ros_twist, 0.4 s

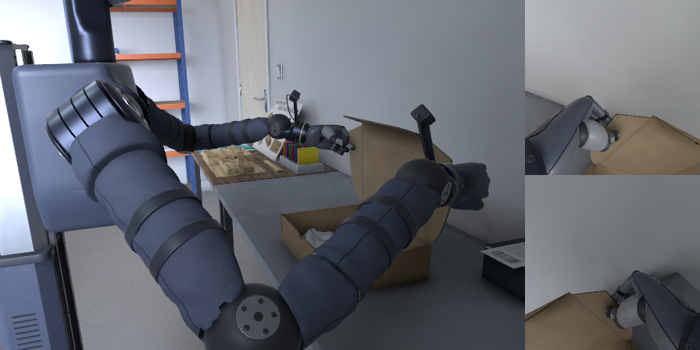R 643 -199 226, 31 89 -33, 95 -32 4, 0, tips 15 39 123, 17 51 125, 6 45 63, -10 42 56, -22 42 51. L 644 159 226, 30 -90 -33, -95 -30 -4, 0, tips 15 -41 124, 17 -52 126, 6 -45 63, -10 -43 56, -22 -42 51. Base. Camera 136 -804 433, 25 94 -25, 96 -27 -4

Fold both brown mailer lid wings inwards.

right_twist: {linear: {x: -0.019, y: 0.008, z: 0.000}, angular: {x: 0.01, y: 0.01, z: -0.41}}
right_gripper: {position: 0.000}
right_thumb: {thumb_x: 0.000, thumb_y: 0.000, thumb_z: 0.000}
right_index: {index_x: 0.000, index_y: 0.000, index_z: 0.000}
right_middle: {middle_x: 0.000, middle_y: 0.000, middle_z: 0.000}
right_ring: {ring_x: 0.000, ring_y: 0.000, ring_z: 0.000}
right_little: {little_x: 0.000, little_y: 0.000, little_z: 0.000}
left_twist: {linear: {x: -0.018, y: -0.005, z: 0.000}, angular: {x: -0.02, y: -0.01, z: 0.42}}
left_gripper: {position: 0.000}
left_thumb: {thumb_x: 0.000, thumb_y: 0.000, thumb_z: 0.000}
left_index: {index_x: 0.000, index_y: 0.000, index_z: 0.000}
left_middle: {middle_x: 0.000, middle_y: 0.000, middle_z: 0.000}
left_ring: {ring_x: 0.000, ring_y: 0.000, ring_z: 0.000}
left_little: {little_x: 0.000, little_y: 0.000, little_z: 0.000}
cmd_vel: {linear: {x: 0.000, y: 0.000}, angular: {z: 0.000}}
